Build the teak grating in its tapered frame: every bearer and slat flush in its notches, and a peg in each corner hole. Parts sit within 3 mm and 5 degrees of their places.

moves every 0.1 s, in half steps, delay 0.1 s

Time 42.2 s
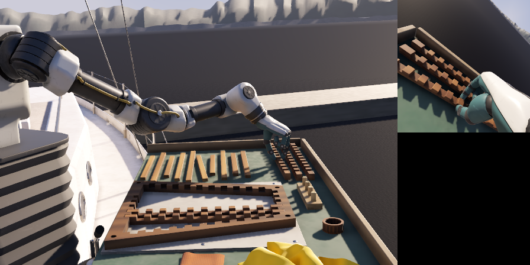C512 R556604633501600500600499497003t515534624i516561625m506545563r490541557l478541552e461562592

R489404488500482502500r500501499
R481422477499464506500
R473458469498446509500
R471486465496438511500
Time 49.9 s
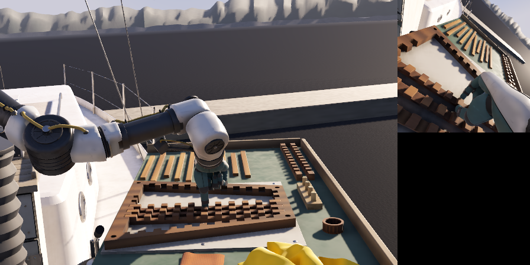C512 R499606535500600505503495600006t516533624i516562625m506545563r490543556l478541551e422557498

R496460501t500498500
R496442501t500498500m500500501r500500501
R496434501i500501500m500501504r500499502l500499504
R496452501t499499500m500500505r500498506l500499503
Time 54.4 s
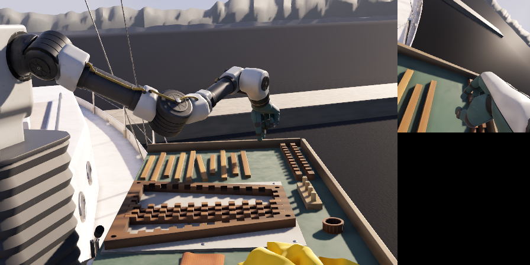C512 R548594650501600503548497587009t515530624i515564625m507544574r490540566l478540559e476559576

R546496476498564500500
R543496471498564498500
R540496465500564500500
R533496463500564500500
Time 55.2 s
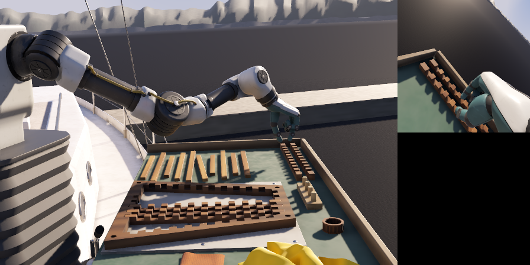C512 R564594638502600501598498522009t515530624i515564625m507544574r490540566l478540559e474560586

R506496466500540500500
R500496480500524498500
hold
hold
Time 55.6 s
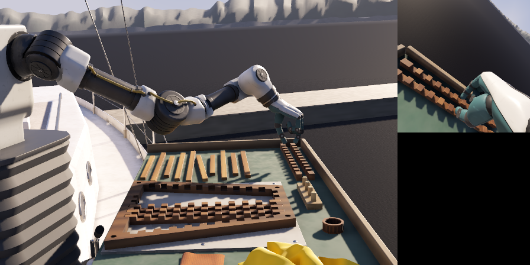C512 R565594633502600500600498497009t515530624i515564625m507544574r490540566l478540559e473560588

hold
R494522499498498502500
R494548501
R492562502
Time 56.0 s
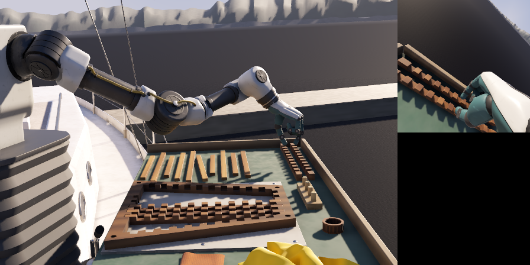C512 R565598633501600500600499498009t515530624i515564625m507544574r490540566l478540559e472560589

R496550499
R493534497
R493518497
R493506497
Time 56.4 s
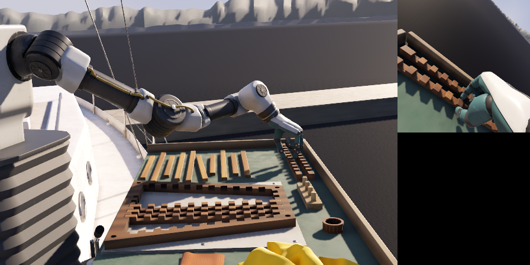C512 R565607633501600500600499498009t515530624i515564625m507544574r490540566l478540559e471563589

hold
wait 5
R495494497
hold
hold
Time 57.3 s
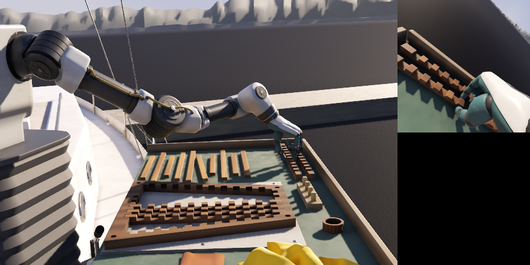C512 R564607633501600500600499498009t515530624i515564625m507544574r490540566l478540559e471563589

hold
Rt500503500i501496500
hold
hold
Rt500503500i500498500
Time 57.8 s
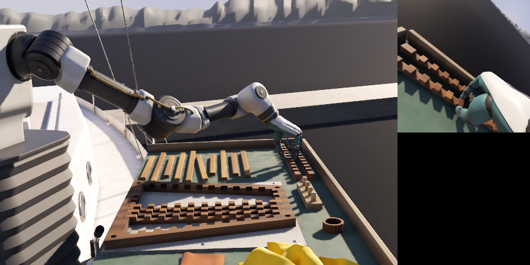C512 R564607633501600500600499498005t515532624i516561625m507544574r490540566l478540559e471563589

Rt500501500i500497499
Rt500505499i500493498m500500498r500500498l500500498
Rt500508498i501490497m500500497r500500497l501500497
Rt501508497
Rt501510497m500500497r500500497l501501498
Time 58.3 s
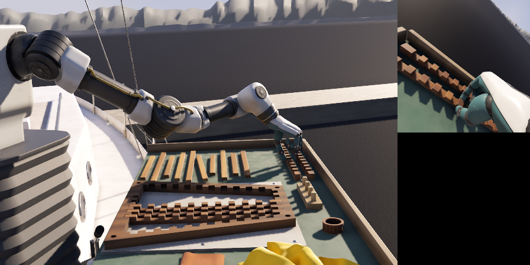C512 R564607633501600500600499498004t515533624i516559625m507544572r490540563l479540557e471563589

Rm500500497r500500497l500500498
Rm500500497l500500498
Rm500500497r500500497l500500498
hold
Rm500500497r500501497l500501498
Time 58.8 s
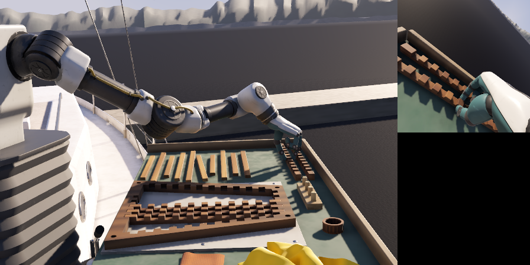C512 R564607633501600500600499498004t515533624i516560625m507544567r491540559l479540554e471563589

hold
Rm500500497l500501498
R496486499m500500497r499501499l500501498
R496468499
R494438499500498500500
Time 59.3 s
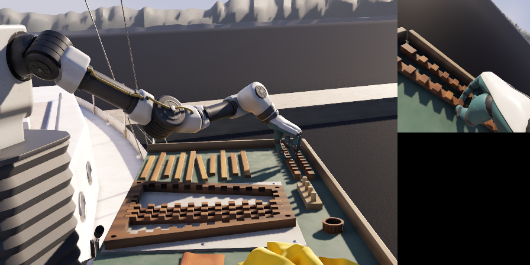C512 R564605633501600500600499498004t515533624i516560625m507544564r490541557l478542551e471563588

R490410500500490502500m500501499r500501499
R478412504501476504500
R465438507499458506500
R451472512498444509500
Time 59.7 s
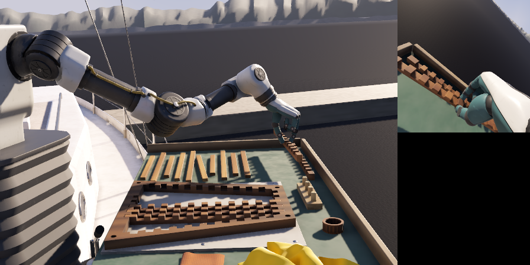C512 R561591634499600499599501512004t515533624i516560625m507545563r490542556l478542551e474560582

R447488513496438509500
R447494513498436509500
R447496513498436509500
R447498513496436509500
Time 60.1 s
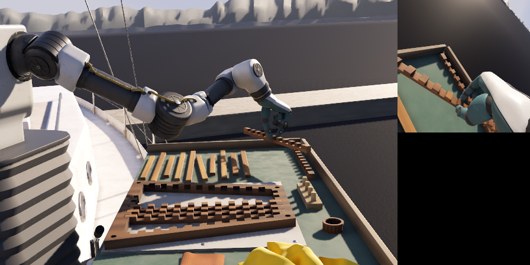C512 R551590636495600495586507551004t515533624i516560625m507545563r490542556l478542551e477558570

R448496514495436507500
R448496514493438507500
R448496514493438505500
R446498515493438505500
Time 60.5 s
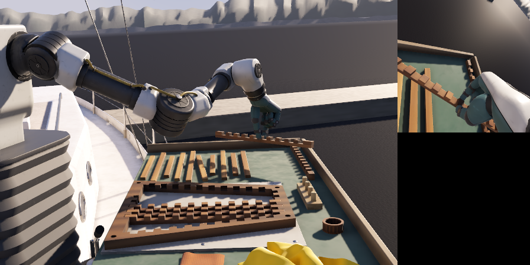C512 R542590639494599488557513581004t515533624i516560625m507545563r490542556l478542551e478556567

R446496515493438504500
R446496515493436504500
R446496515493438504500
R445496513492436502500
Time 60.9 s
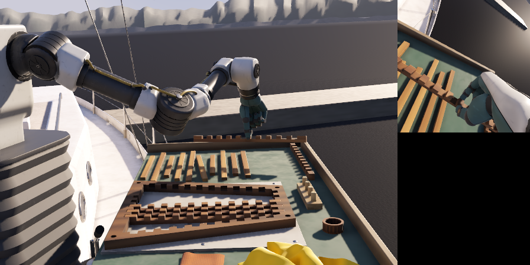C512 R532591642498598481519519596004t515533624i516560625m507545563r490542556l478542551e478556569

R445496513492438500500
R445496513492438500500
R445496513490438500500
R451496512491442498500
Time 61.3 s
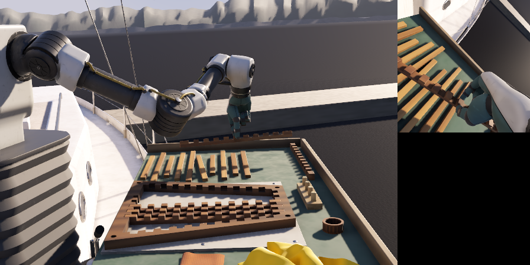C512 R522590644507597477479524595004t515533624i516560625m507545563r490542556l478542551e476558576

R459496508493452497500
R473496505496470499500
R484496501498486500500
hold
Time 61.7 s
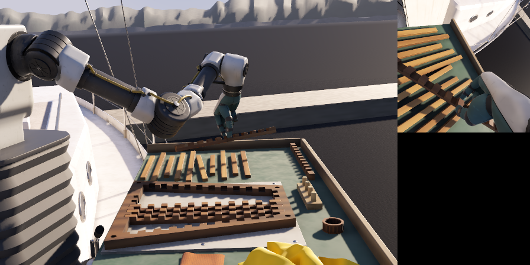C512 R517591646514596476458528586004t515533624i516560625m507545563r490542556l478542551e475560580

hold
hold
B500500499
B496502492
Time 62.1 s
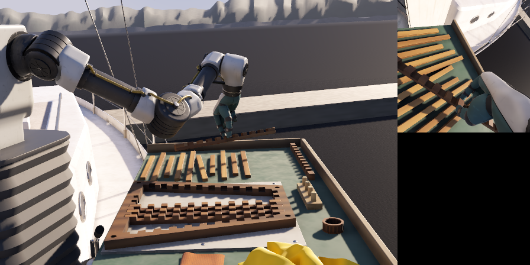C512 R517591646514596476458528586004t515533624i516560625m507545563r490542556l478542551e475560580

B490505479
B483509464
B477512450
B472515439
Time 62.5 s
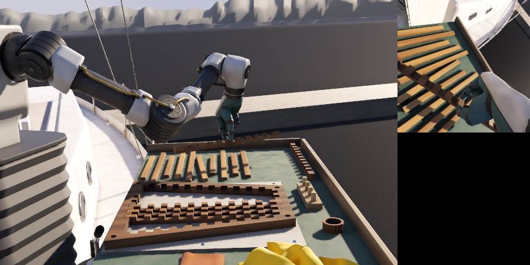C512 R518591627511596475466528590004t515533624i516560625m507545563r490542556l478542551e469560564

B468517430
B466518425
B466519425
B467518427
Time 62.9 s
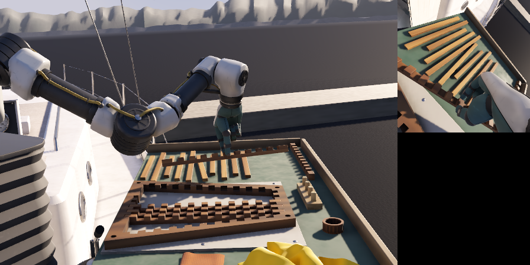C512 R512590582506596473485527595004t515533624i516560625m507545563r490542556l478542551e452560532

B469517432
B474514441
B479511453
B485508467
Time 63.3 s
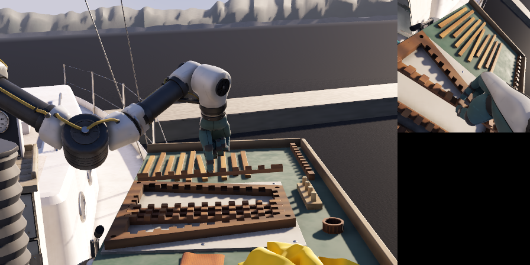C512 R500590548501596473502527596004t515533624i516560625m507545563r490542556l478542551e432560509

B492504483
hold
hold
hold
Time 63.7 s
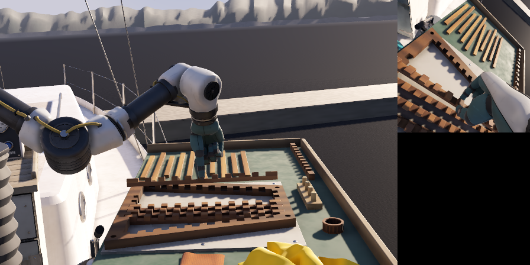C512 R498591542500596473505527596004t515533624i516560625m507545563r490542556l478542551e429560506

hold
hold
hold
hold
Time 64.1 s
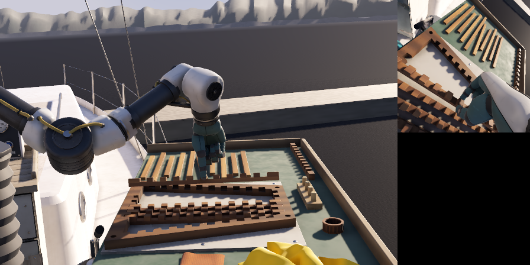C512 R498590542500596472505528596004t515533624i516560625m507545563r490542556l478542551e429560505

hold
R498498500
R498510502502498500500
R501522506504498499500
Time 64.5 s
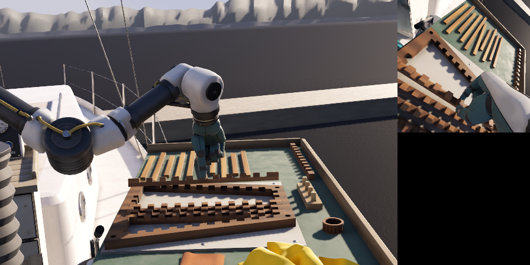C512 R498591542500596473505527596004t515533624i516560625m507545563r490542556l478542551e429560505

R502532508506498499500
R501532506504498499500
R499520504504498499500
hold
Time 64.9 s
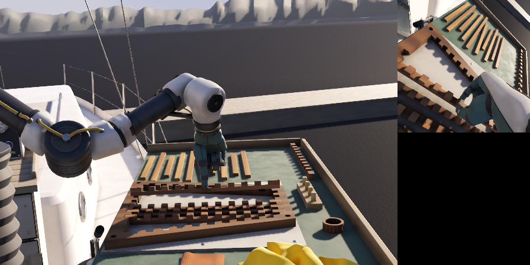C512 R499598544501597476503524597004t515533624i516560625m507545563r490542556l478542551e428562506

hold
hold
R498498498
R498502498
R498508498
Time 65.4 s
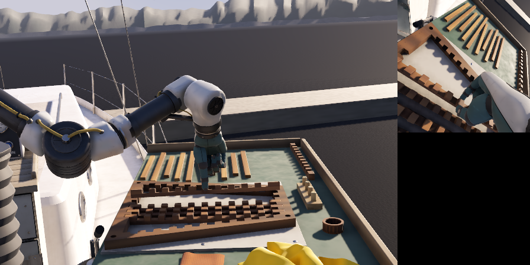C512 R499598544501597476503524597004t515533624i516560625m507545563r490542556l478542551e427562506

R496510501
R492506502
R490502500
R492500500500500502500
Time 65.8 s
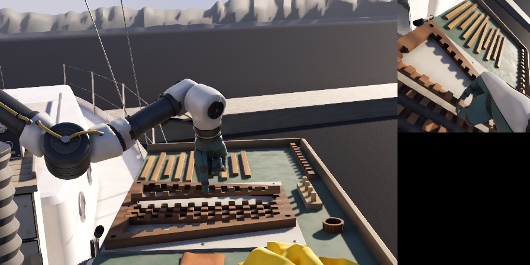C512 R498600544501597476503524597004t515533624i516560625m507545563r490542556l478542551e427563506

R496504501501500504500
R499502504
R499500506
R498498502506500501500
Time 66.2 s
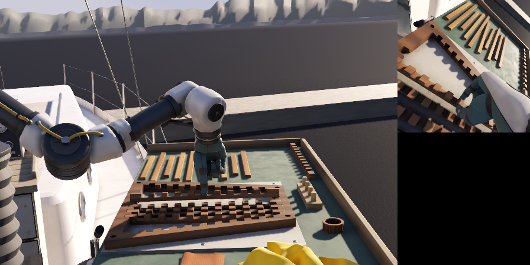C512 R498601544499597477503523597004t515533624i516560625m507545563r490542556l478542551e427563507

R498498498516498499500
R498498492528498498500
R496498489536500499500
R496500489536500499500
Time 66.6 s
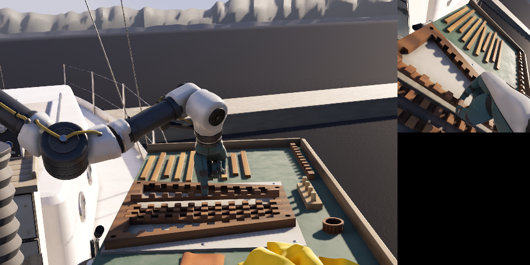C512 R498602544500599489502511599004t515533624i516560625m507545563r490542556l478542551e426561499

R496502491528500498500
R497506495
R498508498
R498510500
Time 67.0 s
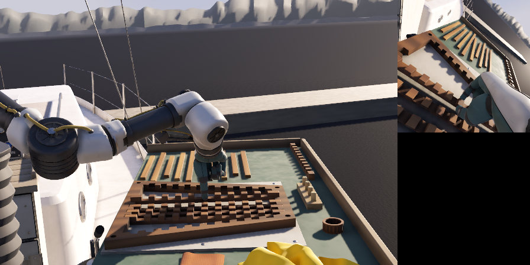C512 R498603543500600505502495600004t515534624i516560625m507545563r490542556l478542551e424558493

R498510500
hold
hold
hold
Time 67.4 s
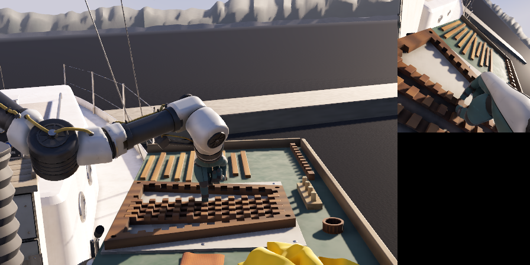C512 R498605543500600504502496600004t515534624i516560625m507545563r490542556l478542551e424559494

R496496501498500500500t500506498i501493498r500501500
R496498501t500502499i500498499
Rt500499500i500501500r500499500
R498496500t500498500i500503500r500499500
R498494500t500498500i500502500
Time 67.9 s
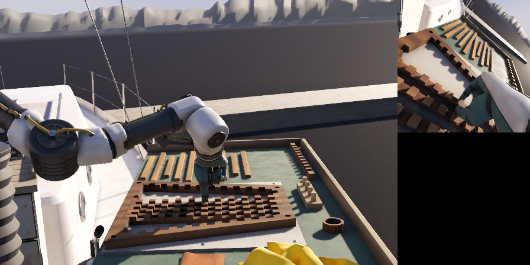C512 R498606543500600504502496600006t515533624i515561625m507545563r490542556l478542551e424559495

R498490500
R496478499
R496460499
R496444501i500501500m500500502r500499502l500499501
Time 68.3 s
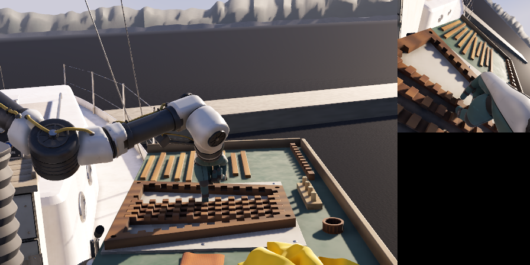C512 R498603543500600504502496600008t515531624i516563625m507545563r490542556l478542551e425558493

R496436503t500499501m499499507r500499506l501498505
R496454501m499499505l500499504
R496478501m499499507l500499503
Rt500499500m500500505r500500502l500500502
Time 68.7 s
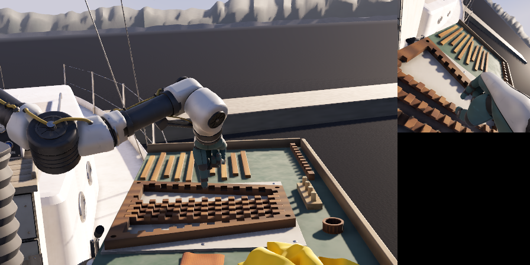C512 R498594543500600504502496600009t515530624i516564625m506544568r490541562l478540555e426554491

R498496500m500500505r500500502
Rm500500502
Rm500500502r500500502l500500502
Rr500500502
B503499507
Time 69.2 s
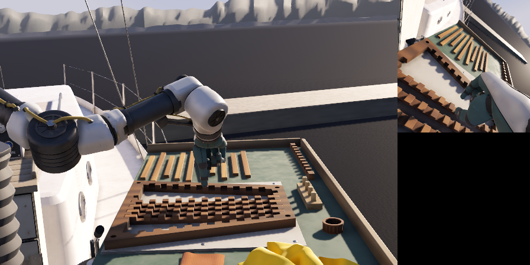C512 R498594543500600504502496600010t515529624i516564625m506544573r490541564l478540557e426554491

Rl500500501 B509496520
Rr500500501 B516493535
Rl501500501 B522491548
B526489559
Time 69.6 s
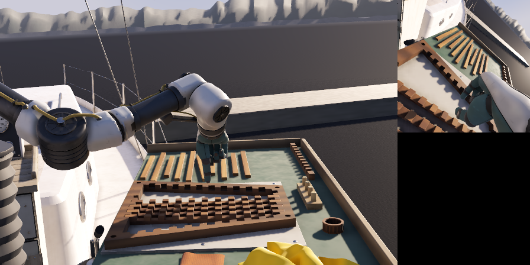C512 R503593555500600504495496600010t515529624i516564625m506544574r490541566l478540559e437554503

Rl501499501 B530488569
B533487574
B535487577
B534487576
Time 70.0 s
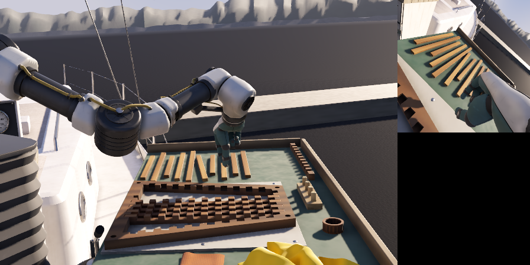C512 R514594596499600504475496597010t515529624i516564625m506544574r490540566l479539560e460554531

B533487573
B530488568
B526489559
B521492548
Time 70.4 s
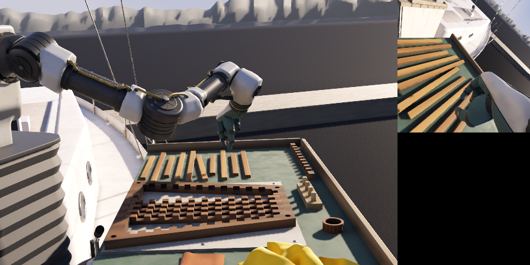C512 R516594639498600503456497590010t515529624i516564625m506544574r490540566l479539560e476554563

B515494534
B509496519
hold
hold
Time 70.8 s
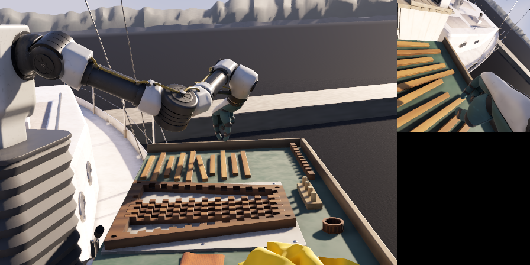C512 R514594657498600503448497586010t515529624i516564625m506544574r490540566l479539560e480554574

hold
hold
hold
hold
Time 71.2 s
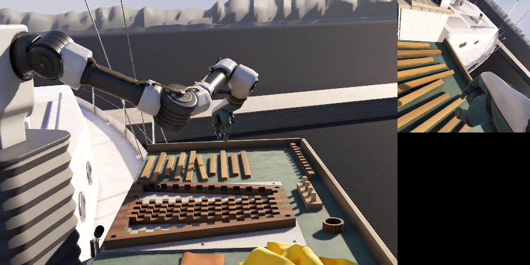C512 R514594656498600503449496586010t515529624i516564625m506544574r490540566l479539560e480554574

hold
hold
hold
R509496504500512500500
R525496511498528502500
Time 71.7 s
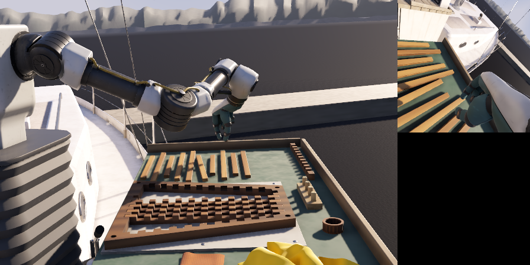C512 R514594656498600503449496586010t515529624i516564625m506544574r490540566l479539560e480554574

R546496515498544502500
R558496517499556504500
R568498513499562504500
R569496509499564504500
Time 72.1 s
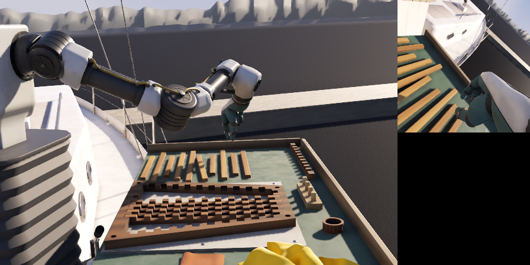C512 R523594659496600503477496597010t515529624i516564625m506544574r490540566l479539560e479555577

R572496502499564504500
R573494498499564504500
R573496489501564504500
R573496486500564502500
